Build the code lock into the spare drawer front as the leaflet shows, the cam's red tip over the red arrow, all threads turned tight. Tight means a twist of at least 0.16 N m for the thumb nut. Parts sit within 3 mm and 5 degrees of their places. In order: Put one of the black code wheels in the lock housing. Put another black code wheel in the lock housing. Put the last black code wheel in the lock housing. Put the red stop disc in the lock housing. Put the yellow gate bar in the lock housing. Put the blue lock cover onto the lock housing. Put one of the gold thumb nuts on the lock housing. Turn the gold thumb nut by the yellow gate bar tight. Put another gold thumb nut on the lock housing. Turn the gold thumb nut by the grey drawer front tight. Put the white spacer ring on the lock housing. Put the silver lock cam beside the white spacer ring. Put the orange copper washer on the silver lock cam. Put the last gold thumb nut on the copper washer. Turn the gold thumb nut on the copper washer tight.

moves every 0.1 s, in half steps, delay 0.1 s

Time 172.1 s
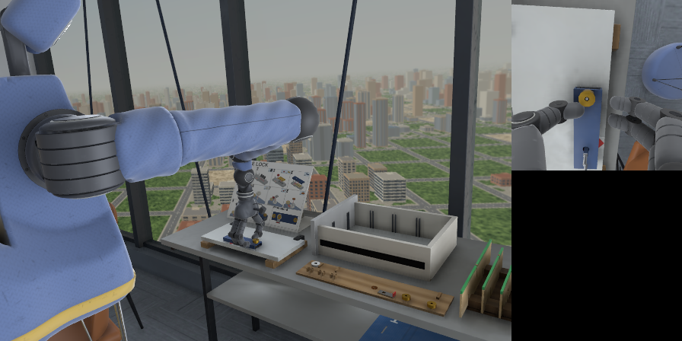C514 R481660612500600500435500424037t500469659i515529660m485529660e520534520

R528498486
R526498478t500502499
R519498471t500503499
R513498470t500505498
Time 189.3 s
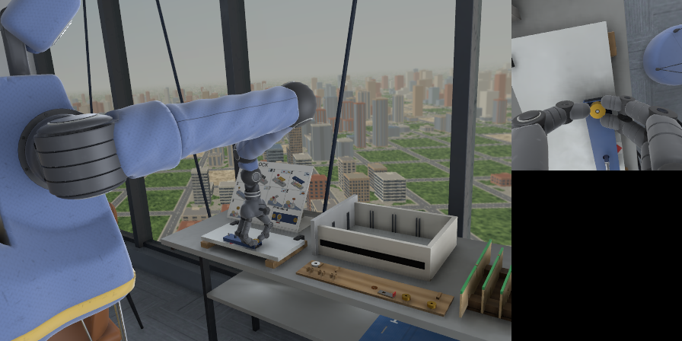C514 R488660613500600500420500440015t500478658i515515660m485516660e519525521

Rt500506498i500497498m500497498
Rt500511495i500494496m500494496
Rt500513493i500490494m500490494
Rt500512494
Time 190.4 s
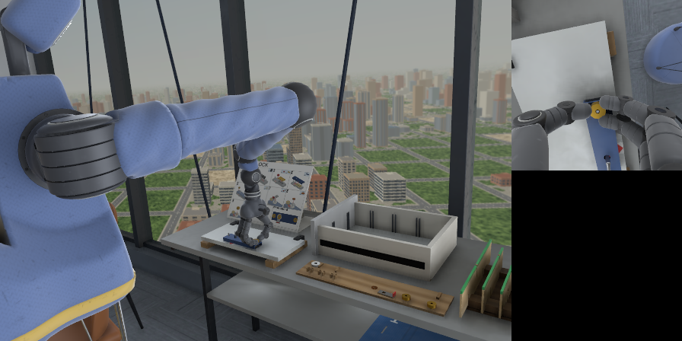C514 R488660613500600500418500443010t500481658i515513659m485514660e519525521

R499498499500516500500
R497498500500518500500
R497498500500518500500
R497498500500514500500
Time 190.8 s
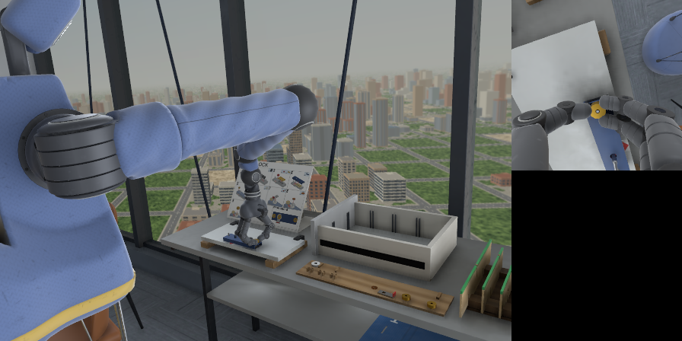C514 R488660613500600500412500453010t500481658i515513659m485514660e520527520

R497498500500500500500
hold
hold
hold
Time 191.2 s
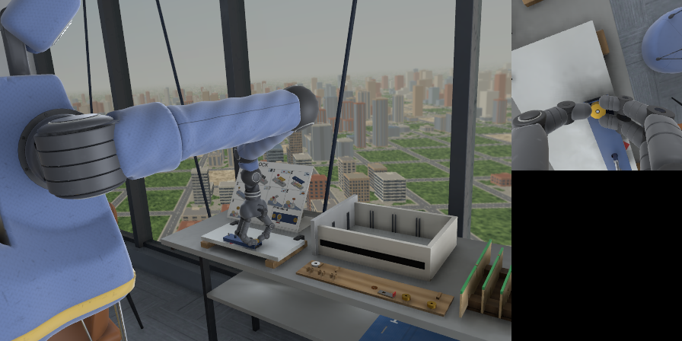C514 R488660613500600500411500453010t500481658i515513659m485514660e520527520

hold
Ri500492497
R497498500500498500500t500506497i500496498m500495497
R497498500500494500500t500499500i500499500m500499500
R497496500500494500500t500498500i500501500m500501500
Rt500497500i500503500m500503500
R499496501t500497500i500504500m500504500
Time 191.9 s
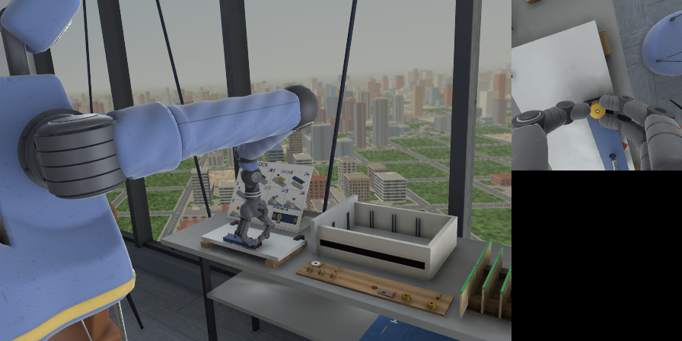C514 R488659613500600500413500450013t500479658i515514660m485515660e520527520

R497494500500498500500t500493501i500510500m500509500
R497494500t500496500i500510500
Rt500499500m500505500
Ri500502500
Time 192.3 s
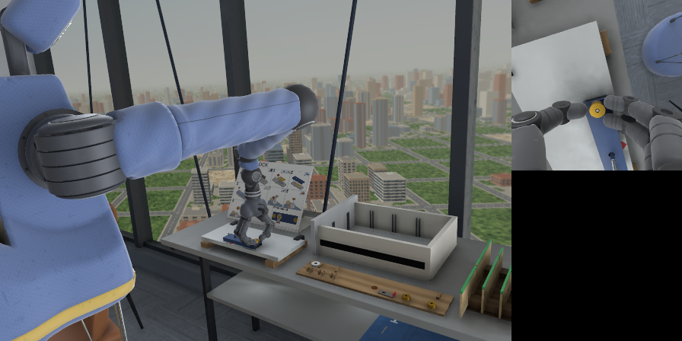C514 R488659613499600500414500449027t500473659i515522660m485523660e520526520

hold
Rt500499500i500500501m500501500
R497492500i500501500
R499484499501500499500
R503462494511500497500
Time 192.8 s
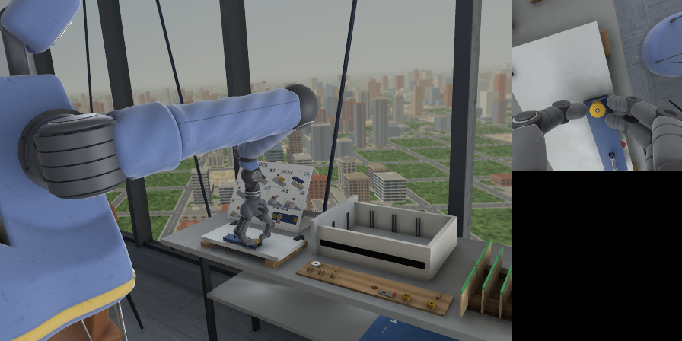C514 R488659613499600500414500449029t500474658i515525660m485525660e520526520

R510444487524500499500e553462434
R529450466531500498500e571458406
R549470447533498496500e579478387
R560482439534498498500e587502365
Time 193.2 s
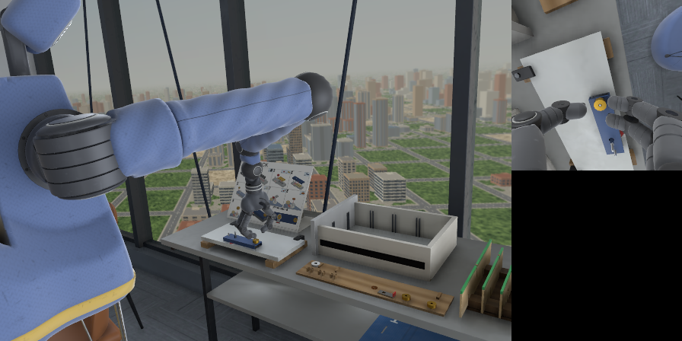C514 R493649608502598518414511450029t500473658i515525660m485525660e534517501

R563488439535498496500e580512361
R560490439535498493500
R559488440537498492500
R562484437537498489500
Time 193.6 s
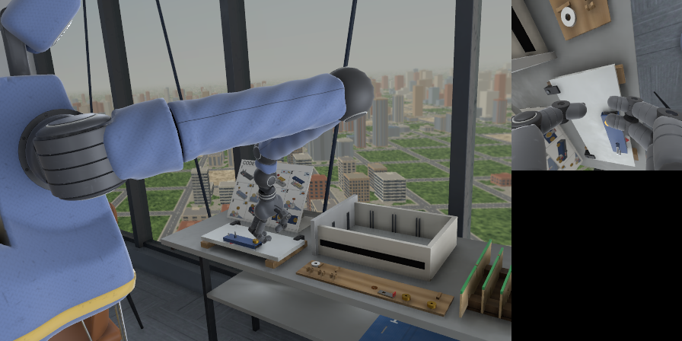C514 R505647597506592540416526453030t500473658i515525660m485525660e546518478

R563484436536500488500e544536348
R567484432534500483500e533536342
R577484427533500482500e528546336
R583486422526500481500e515536343
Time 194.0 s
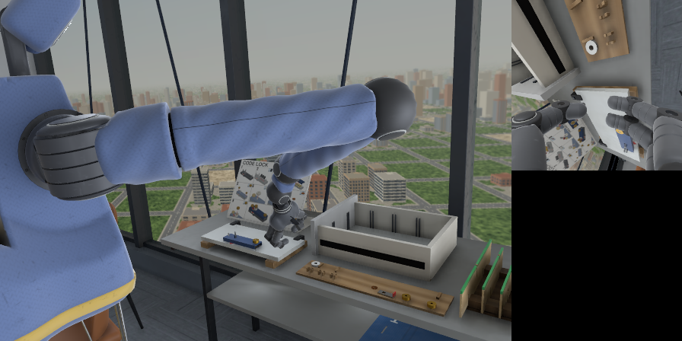C514 R522643581516575564421548463030t500473658i515525660m485525660e557527436

R586490419514502480500e505520367
R587494421504502482500e500510388
R587496423497502483500e496510398
R587496423495504483500e491514402
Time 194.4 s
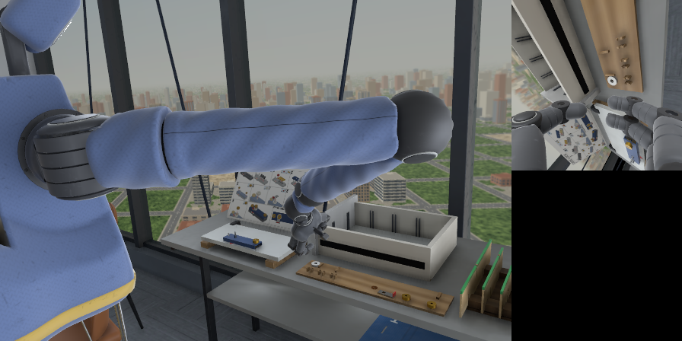C514 R541641563526567570428562468030t500473658i515525660m485525660e557529411

R587496421495504483500e491506411
R586496422490504484500e486506416
R586498422486504486500
R587504423477504491500e489502446
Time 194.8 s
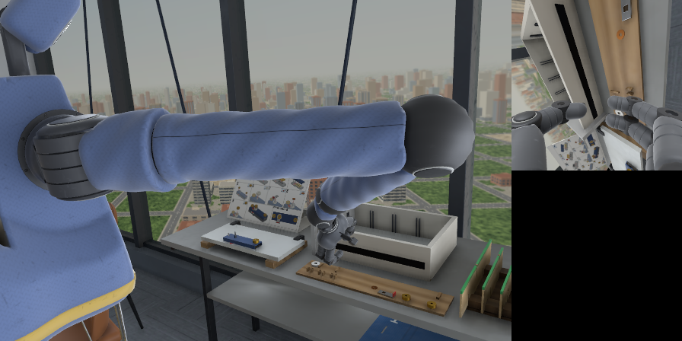C514 R559640547535567566434567467030t500473658i515525660m485525660e555530396

R589508425469504500500e495484474
R589514428460504508500e500462508
R589514428455504514500e508456540
R584526432450502521500e512462564
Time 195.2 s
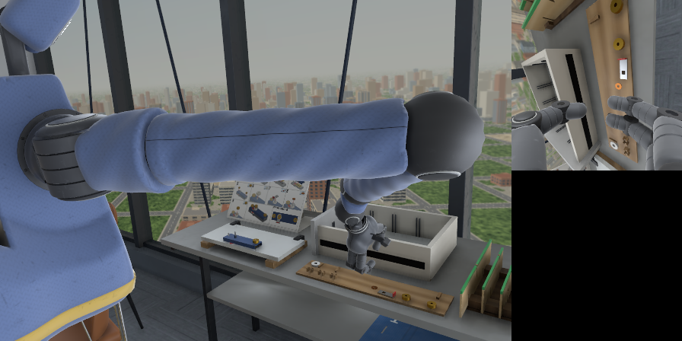C514 R578643530536579550434560454030t500473658i515525660m485525660e553526389

R574540442452500528500e516470591
R553550463454500530500e518488619
R524554485459502532500
R506544500464502529500
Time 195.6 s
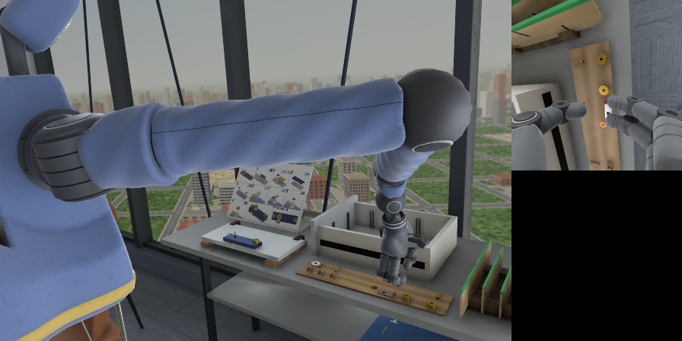C514 R594653516519596521426528439030t500473658i515526660m485525660e556520404

R500530506470500524500
R497514506481500515500
hold
hold
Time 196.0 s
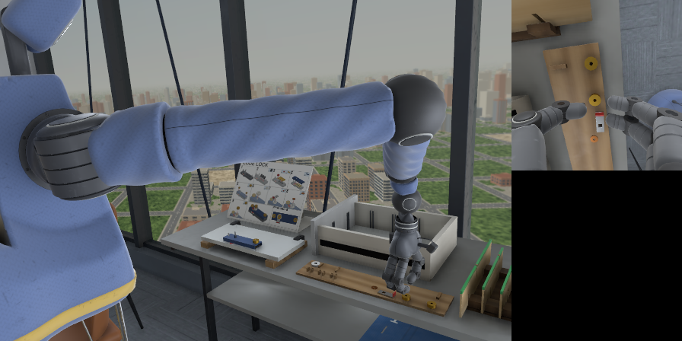C514 R595661516501600501423501436030t500473658i515526660m485525660e557522426

hold
hold
hold
hold
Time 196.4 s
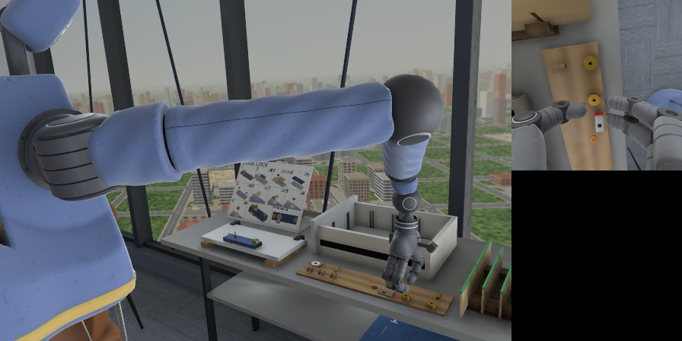C514 R595661516500600500423501436030t500473658i515526660m485525660e557522427

R500506503
R503516503
R504524504499500501500
R501530504
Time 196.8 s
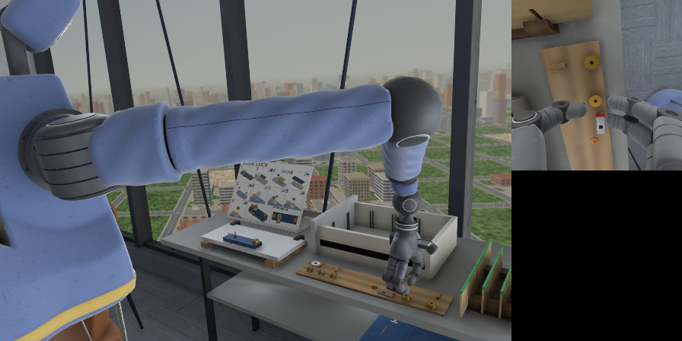C514 R595663516500600500423500436030t500473658i515526660m485525660e557524428

R499530504
R500524500
R499518499
R497512500
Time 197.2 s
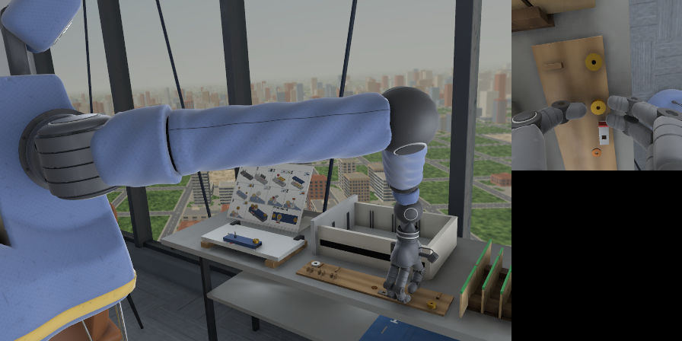C514 R596670517499600500423499437030t500473658i515526660m485525660e557528431

R497504500
R497500500
hold
hold
R497496500t500505500i500495500m500495500
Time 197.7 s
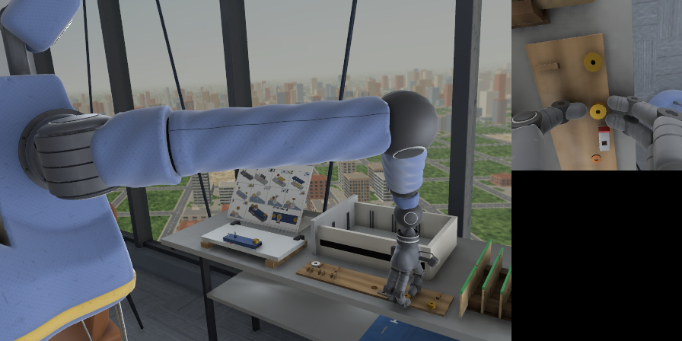C514 R596672517500600500423499437029t500473658i515525660m485525660e557529432

R497494500
R497492500t500505500i500495500m500495500
Rt500503500i500495500m500495500
R497496500i500495500m500495500
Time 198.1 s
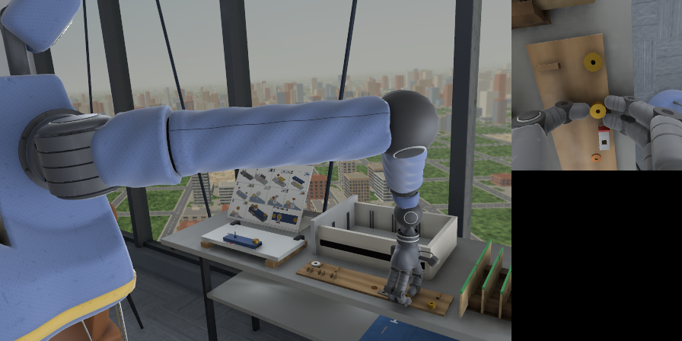C514 R596671517500600500423500437020t500478658i515521660m485520660e557529431

Rt500503500i500495500m500495500
Rt500498500i500495500m500500499
Rt500500499i500500499m500499500
Rt500502499i500499499m500498499
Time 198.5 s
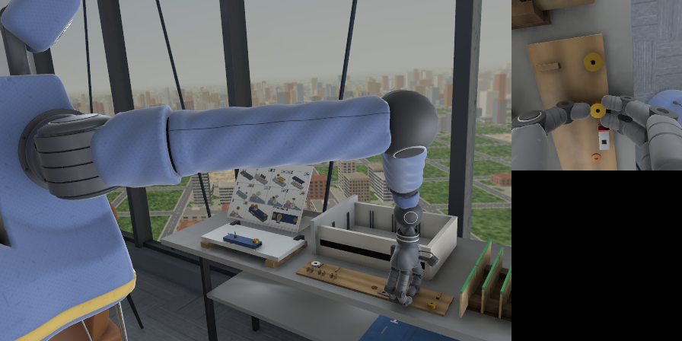C514 R596671517500600500423500437015t500478659i515516660m485517660e557529431

Rt500503498
Rt500503499
Rt500503499i500498499m500497499
hold
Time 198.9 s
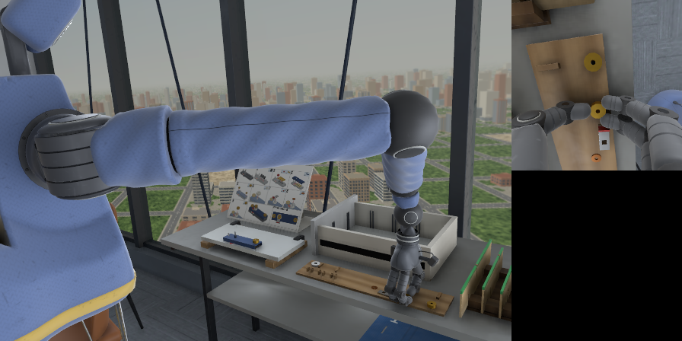C514 R596671517500600500423500437014t500480658i515516660m485516660e557529431

hold
R497492500t500503499i500497499
R497488500m500496499
R497482500e500492506
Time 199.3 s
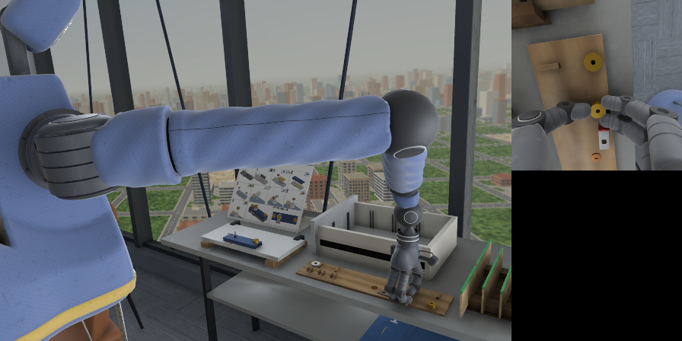C514 R596671517500600500423500437013t500480658i515516659m485516660e557529431

R497468500500498497500t500504499
R493430504507496490500m500496498
R481398510517496483500
R453404529529494478500t500504498i500497499
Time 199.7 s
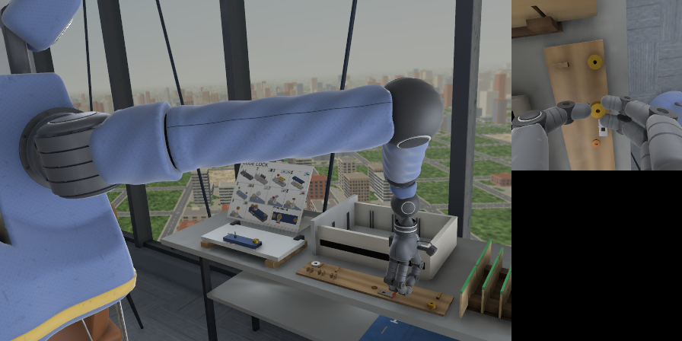C514 R595661518505600504424506435013t500480658i515515659m485515660e557524427

R424434551536490474500e494488416
R410464568540488472500e494506431
R403478575543486472500
R401482576546486475500
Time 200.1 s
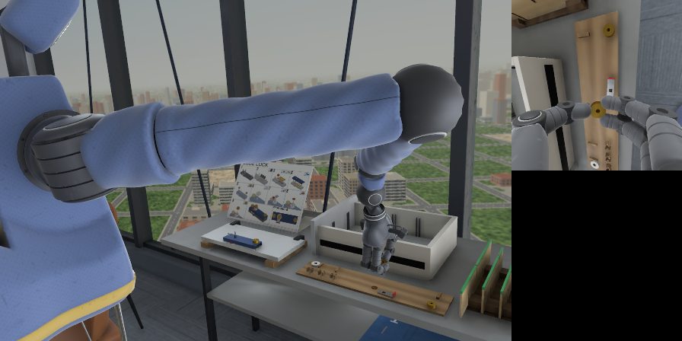C514 R578647533526590534436542436012t500480658i515515660m485515660e556520406

R400484575546484478500e498554455
R401484574543484481500
R403486575537482486500e502554490
R404494576527482493500e505542520
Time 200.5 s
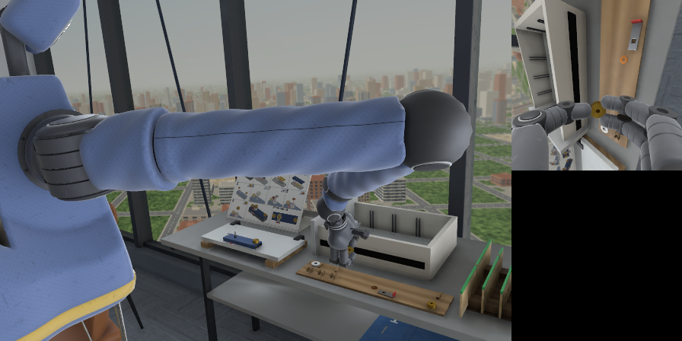C514 R560644548532574559449566445012t500480658i515515660m485515660e556528401

R404498579517480497500e508530545
R404500579508480500500e509520564
R406502578503482500500e509518575
R404500579501482501500e506514584
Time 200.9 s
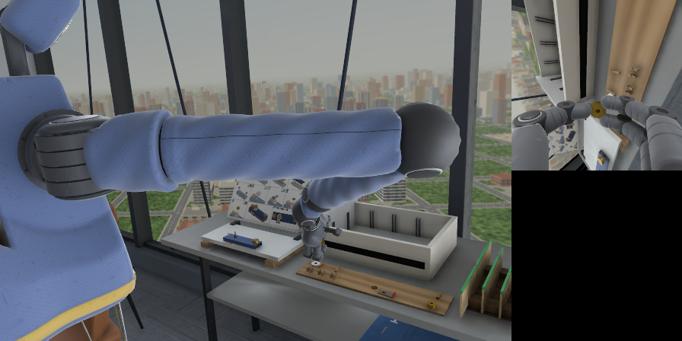C514 R540643565525567570458572446012t500480658i515515660m485515660e557533411

R406498578501482501500e499510588
R407498577501482499500e500510586
R406498578501482499500e495510592
R406500578501482499500e492512592
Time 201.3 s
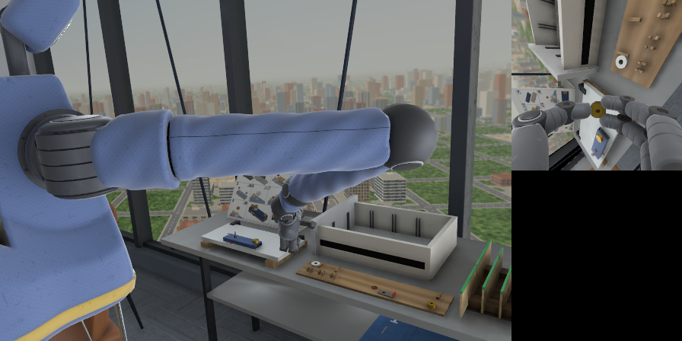C514 R520643583516567573465573441012t500480658i515515660m485515660e557535431

R406498578500482500500e489510592
R407498577497484500500e482506599
R406500578493486498500e474508609
R411502575484486498500e469502614
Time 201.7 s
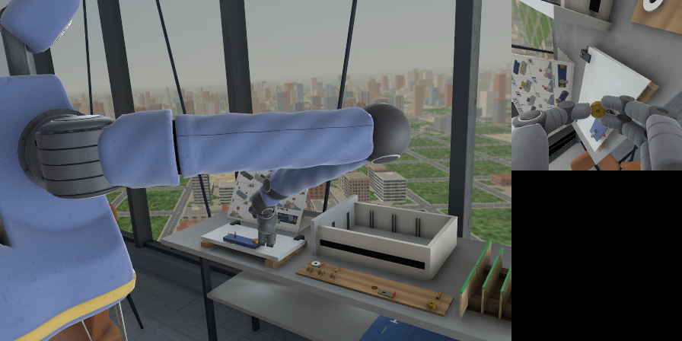C514 R500644600507568573473572436012t500480658i515515660m485515660e555536454

R416506571475488500500e459484630
R423506567467490498500e444466644
R426508564463490500500e433462646
R431508561462492498500e422466640
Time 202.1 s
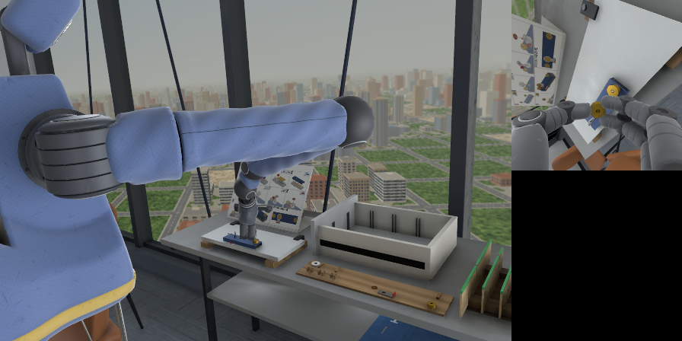C514 R480647617500583556481555419012t500480658i515515660m485515660e541531490

R437508559463494497500e413468635
R437508556463494497500
R440510553463494497500
R447512549463494497500
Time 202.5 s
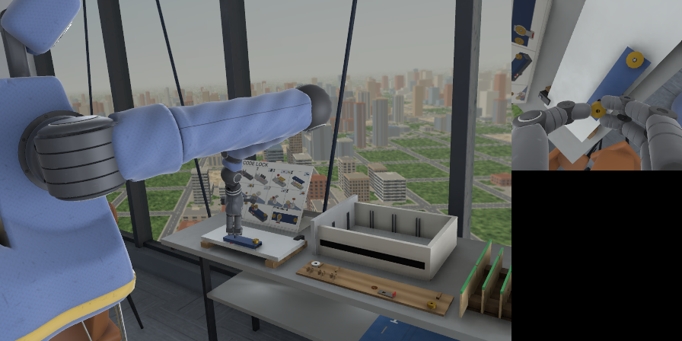C514 R467650629499595532485531406012t500480658i515515660m485515660e522526518

R454518542462496495500
R466520531465498495500
R481520518468498495500
R494512506475500497500
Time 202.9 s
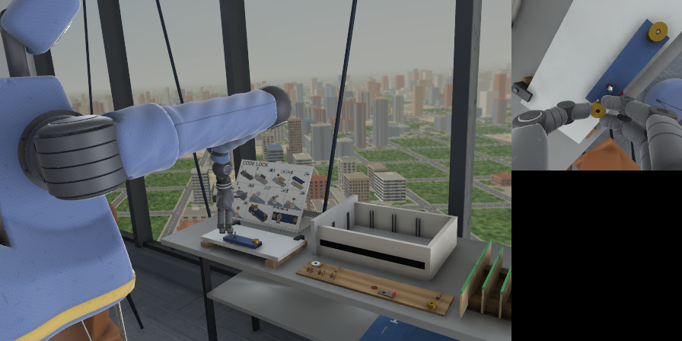C514 R460654635500600508488508401012t500480658i515515660m485515660e504526535

R497504500487500498500
hold
hold
hold
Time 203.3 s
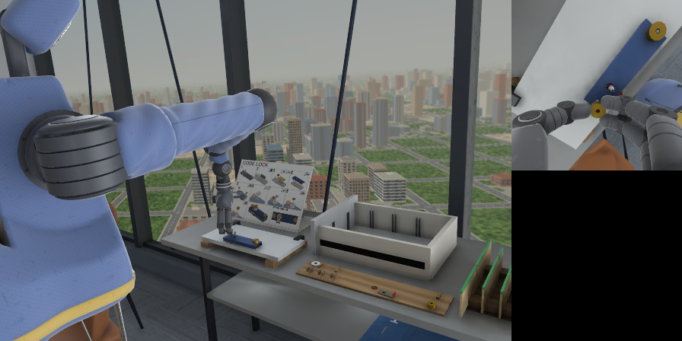C514 R460655636500600499488499401012t500480658i515515660m485515660e495528542

hold
Ri500497500m500495497
hold
R500498497
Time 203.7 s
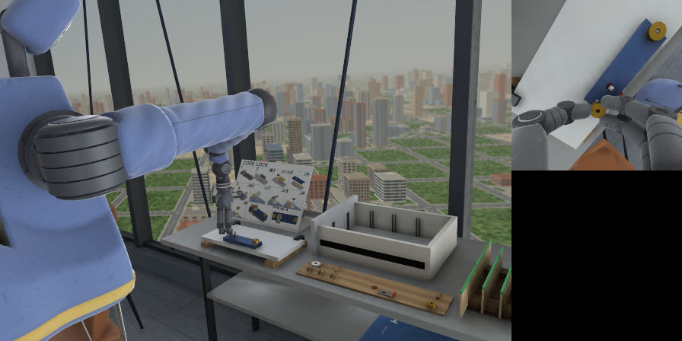C514 R460655636500600500488500401012t500480658i515515660m485515660e495528542

hold
hold
hold
R499496501501500499500i500496498m500496499
R499498501501500496500
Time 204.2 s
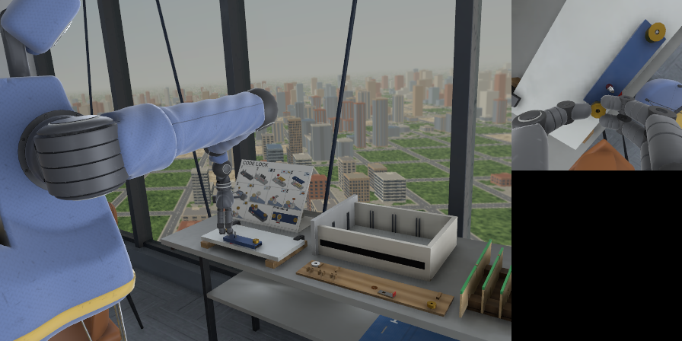C514 R460655636500600500488500401012t500480658i515515661m485515659e495528542

R500500500500500494500
R499504499
R500506500501500499500
R500508500
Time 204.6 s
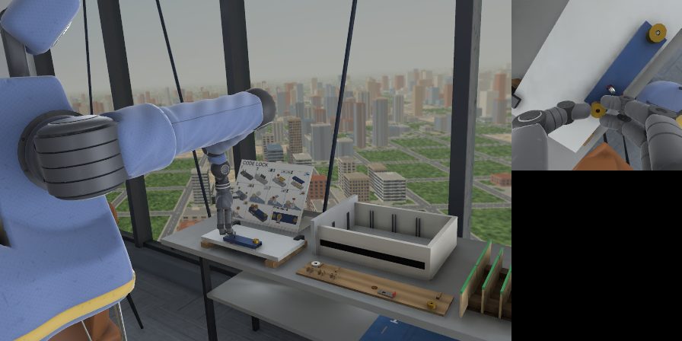C514 R460656636503600500488500401012t500480658i515515660m485515660e494528542

R499506499
R499506499
R499506499
hold
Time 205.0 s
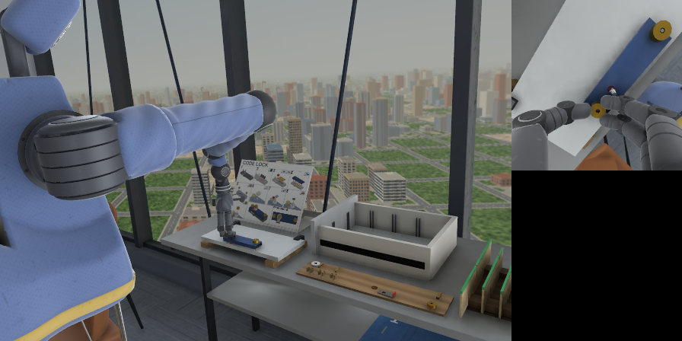C514 R461658636503600501488501401012t500480658i515515660m485515660e494529542

R499498499
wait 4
R499498499500504500500
R499498499500526500500
R500498500500548500500
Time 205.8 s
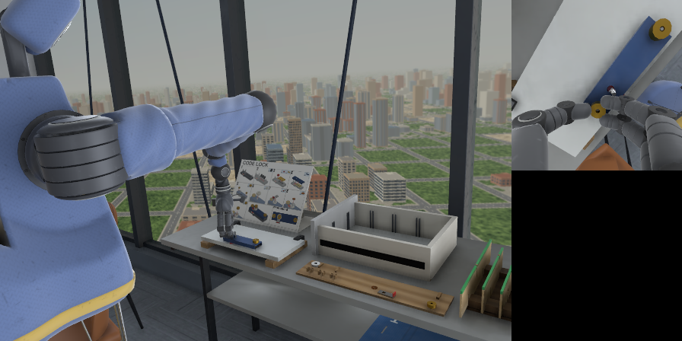C514 R460658636503600501485501401012t500480658i515515660m485515660e494529542

R499498501500558500500
R499498501500556500500
R499498501500534500500
R497498500499512499500
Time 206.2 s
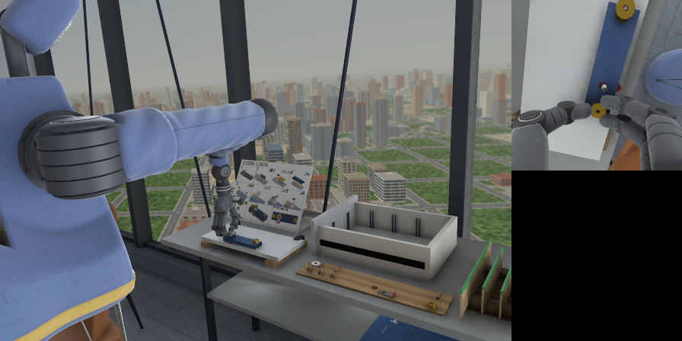C514 R461658636503600499448501415012t500481658i515515660m485515660e495535542

hold
hold
R500498500501500504500t500503499i500498499m500497499
R501500499503500506500t500501500i500499500m500499500
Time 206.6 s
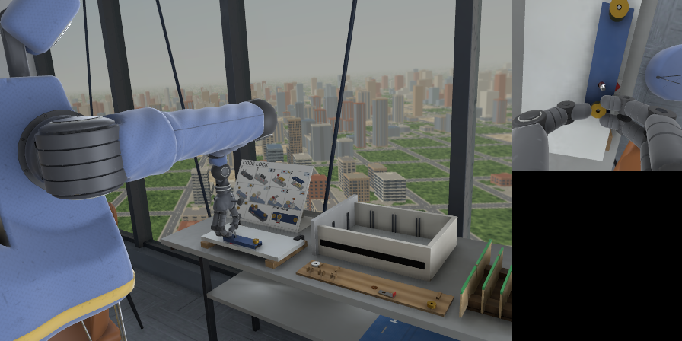C514 R461658636503600499446501416012t500481658i515515660m485515660e494535542

R501500499501500504500t500499500i500501500m500501500
R500502497t500497500i500502500m500502500
R499504499t500496500i500503500m500503500
Rt500495500i500504500m500504500
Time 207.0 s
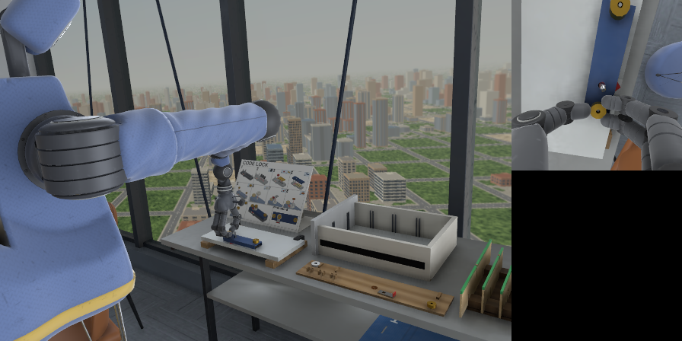C514 R461659636500600500446500416017t500478658i515517660m485518660e496536541

R493498504t500490500i500512500m500513500
R487498507t500493500m500512499
R481498510m500508499
R480498508m500502500
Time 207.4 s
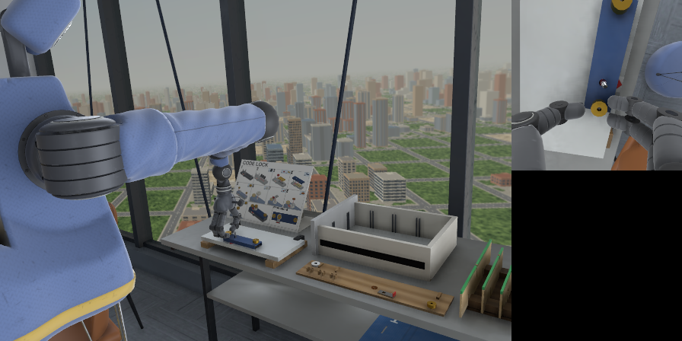C514 R459659637500600500445500416035t500470658i515527660m485528660e495537542

R486496505
hold
hold
hold
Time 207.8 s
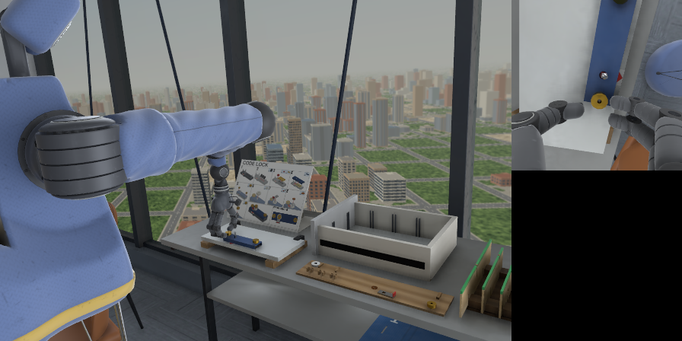C514 R457659638500600499446500416037t500470658i515529661m485529660e493537543

R485500479
R475500463
R495498472
R520496489
